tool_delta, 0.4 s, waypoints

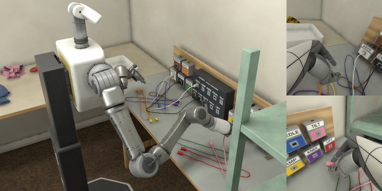R 376 979 1256, 32 77 55, 86 0 -51, 0, tips 17 38 133, 18 61 135, 7 48 68, -11 46 60. L -43 994 1844, 69 71 13, 20 0 -98, 13, tips 15 -30 134, 16 -71 136, 7 -47 80, -11 -43 71. Base. Camera 1916, -2 52 86, 100 4 0

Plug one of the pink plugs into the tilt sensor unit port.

R527530482476499528499t504535482i507465480m500500500r500500500 L500500500500500500501t500500500i500500500m500500500r500500500 B500500500
